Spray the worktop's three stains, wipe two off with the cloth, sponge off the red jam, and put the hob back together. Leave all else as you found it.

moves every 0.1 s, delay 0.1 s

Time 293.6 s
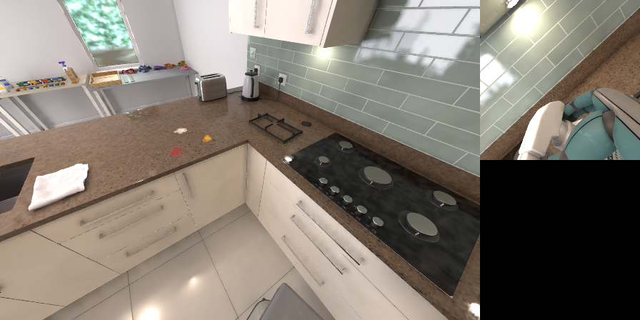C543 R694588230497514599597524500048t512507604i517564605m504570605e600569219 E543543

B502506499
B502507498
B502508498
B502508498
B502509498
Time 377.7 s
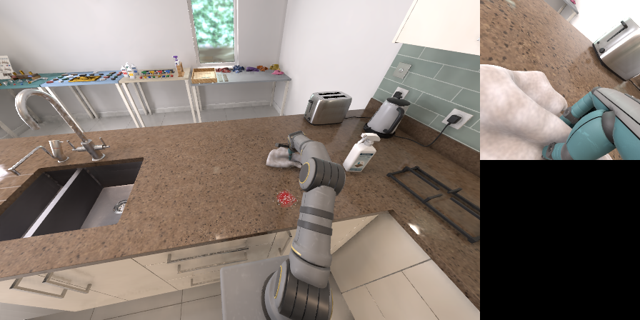C543 R572646415500600500544500590007t509523605i518541605m504544606e553576316 E491543

R495504488
R474504488e489484492
R460504489
R451504490
R449504491
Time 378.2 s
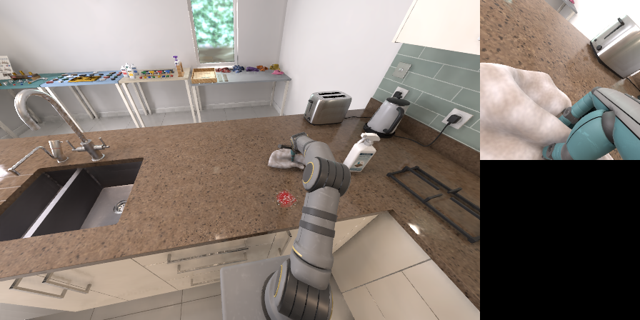C543 R571646411500600500544499590007t509523605i518541605m504544606e553573313 E491543

R450504490
R458504486
R471504482
R496504486
R519504493
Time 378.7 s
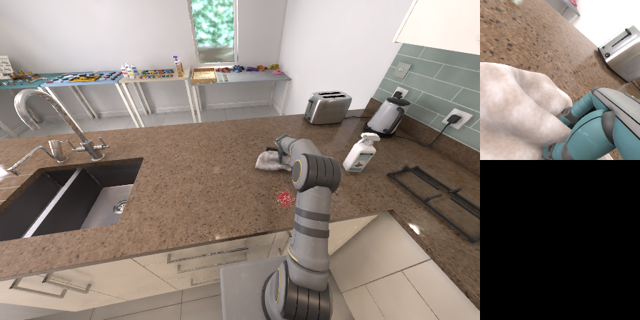C543 R555646407500600501544499590007t509523605i518541605m504544606e544567310 E491543

R538504501
R548504506
R552504508
R552504508
R551504505
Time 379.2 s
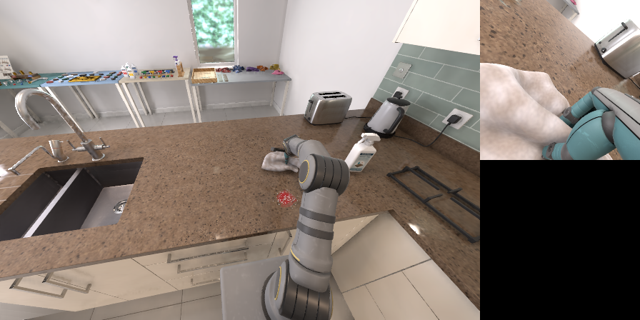C543 R566646407500600500544500590007t509523605i518541605m504544606e550568310 E491543

R545504500
R522504494
R495504490
R472504489
R458504489
